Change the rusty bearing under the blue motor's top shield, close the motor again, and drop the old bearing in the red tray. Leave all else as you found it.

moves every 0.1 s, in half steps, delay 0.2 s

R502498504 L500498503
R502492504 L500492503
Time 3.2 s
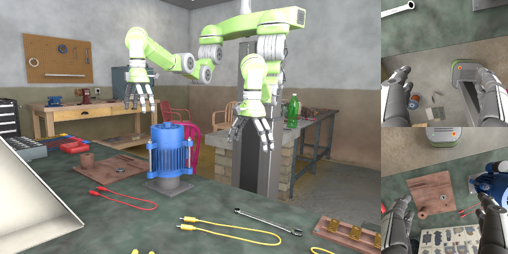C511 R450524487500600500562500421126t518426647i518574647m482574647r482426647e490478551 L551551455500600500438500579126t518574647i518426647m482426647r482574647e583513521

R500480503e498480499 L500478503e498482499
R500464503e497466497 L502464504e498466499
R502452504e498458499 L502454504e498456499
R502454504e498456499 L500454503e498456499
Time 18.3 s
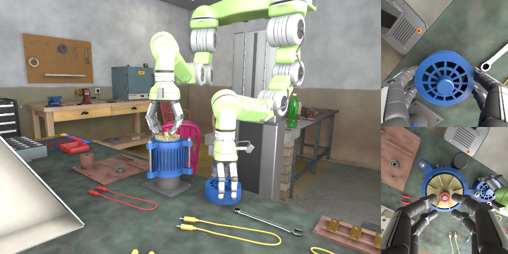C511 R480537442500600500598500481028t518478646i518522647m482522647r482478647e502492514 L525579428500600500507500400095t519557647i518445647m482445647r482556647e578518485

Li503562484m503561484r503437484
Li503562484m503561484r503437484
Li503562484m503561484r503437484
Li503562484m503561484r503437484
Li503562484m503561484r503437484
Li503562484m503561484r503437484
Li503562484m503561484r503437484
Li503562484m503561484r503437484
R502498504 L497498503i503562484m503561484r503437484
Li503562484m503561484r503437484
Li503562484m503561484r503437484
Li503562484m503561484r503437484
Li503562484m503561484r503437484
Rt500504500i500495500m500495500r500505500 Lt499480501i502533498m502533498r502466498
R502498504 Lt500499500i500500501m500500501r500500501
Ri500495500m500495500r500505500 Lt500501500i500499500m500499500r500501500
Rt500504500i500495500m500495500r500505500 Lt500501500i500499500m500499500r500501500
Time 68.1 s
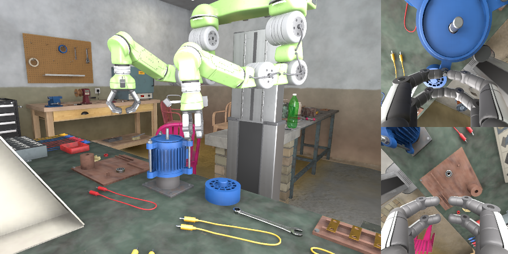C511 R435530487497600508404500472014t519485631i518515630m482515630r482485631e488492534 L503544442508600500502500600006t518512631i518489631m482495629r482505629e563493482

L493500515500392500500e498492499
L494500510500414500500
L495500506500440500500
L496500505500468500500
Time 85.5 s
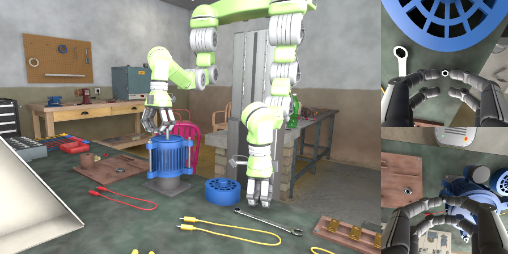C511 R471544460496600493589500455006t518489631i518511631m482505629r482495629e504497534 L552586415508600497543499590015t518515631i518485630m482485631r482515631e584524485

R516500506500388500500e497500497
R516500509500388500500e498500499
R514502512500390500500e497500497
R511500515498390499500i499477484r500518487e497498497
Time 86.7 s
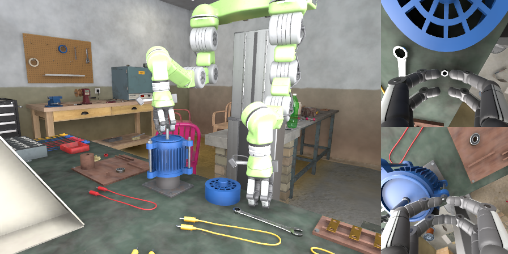C511 R477544466508600504455500589006t518489631i518511631m482505629r482495629e503494533 L552586415508600497543499590015t518515631i518485630m482485631r482515631e584524485

R486502509502390501500i498477484e501494498
R486502507502402501500i498477484
R490502505500426500500i498477484
R495502503500456500500i498477484
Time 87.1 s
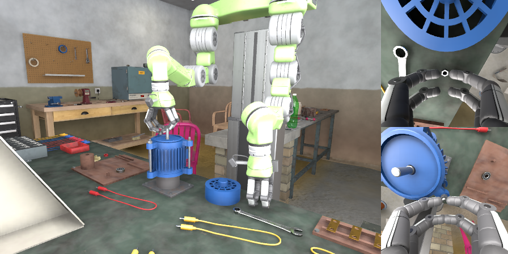C511 R474544468502600508403500526006t518489631i518511631m482505629r482495629e503493533 L552586415508600497543500590015t518515631i518485630m482485631r482515631e584524485

R497502503500482500500i498477484e500488500 Le498502499
R500502503i498477484
Ri498477484
Ri498477484
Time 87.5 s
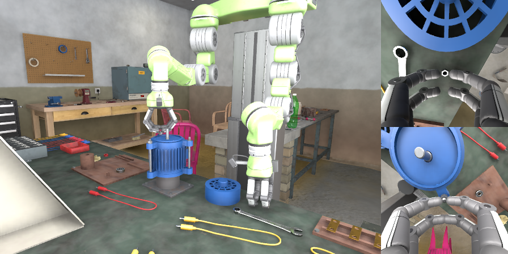C511 R473544469499600508401500489006t518489631i518511631m482505629r482495629e504491534 L552586415508600497543499590015t518515631i518485630m482485631r482515631e584525485

Rt501508495i499487493m500490494r500510494 L502498501m500499500r500501500
Rt500501500i500499500m500499500r500501500 L502494501
R502502504503504500500t500499500i500501500m500501500r500499500 L500486503
R503502503503510500500t500498500i500502500m500501500r500499500 L500474503
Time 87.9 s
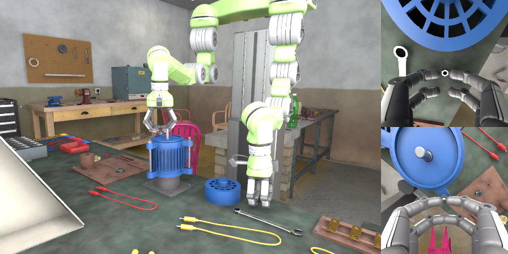C511 R473544469499600508401500489006t518489631i518511631m482505629r482495629e504491534 L552586415508600497543500590015t518515631i518485630m482485631r482515631e584525485

R506502502500538500500t500497500i500503500m500502499r500498499e498518496 L500456500
R513500501499580502500t500496500i500503500m500502499r500498499 L502436501
R515498498500606500500i500505500m500507500r500493500 L500420500500492500500
R515496495500614500500i500503500m500507501 L494408495500478500500
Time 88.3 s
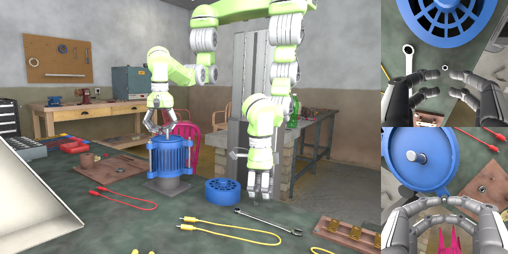C511 R474545469501600509400500509011t518487631i518513631m482508629r482492630e503492534 L552579415508600496544500590015t518515631i518485630m482484631r482516631e584524485

R514500493500614500500i500501500 L489402491500466500500
R511500491500616500500r500497501 L484400488500460500500
R506498487500616500500m500501501 L478402489501456498500
R505498485500616500500i500499500 L469404487501454498500
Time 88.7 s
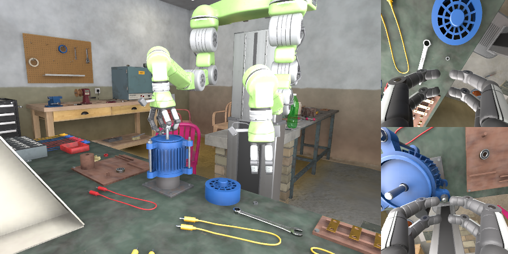C511 R477545467507600505442500581016t518485631i518517631m482514630r482486630e503498533 L550559414508600497526501596015t518515631i518485630m482484631r482516631e582517482

R501498487500614500500 L458408487500450500500
R498500487500614500500i500499499 L445416487500448500500e468404464
R495500488500616500500 L435432489500450500500e462420462
R491500489500616500500e497522495 L428454491500456500500e458446463
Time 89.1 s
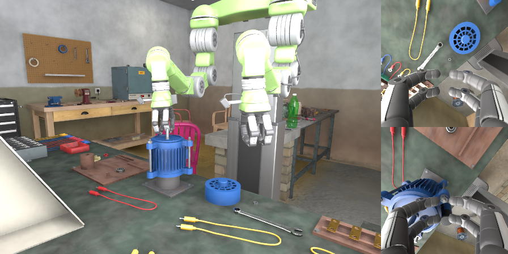C511 R477544463508600498524500597015t518484631i518516631m482515631r482485630e502505532 L542539410509600501491500600015t518515631i518485630m482484631r482516631e577500474

R487500491500616500500 L437474493500466500500
R485498493500614500500 L456486496499478502500
R486498498500614500500 L476496500500488503500
R487498502500616500500 L490498502
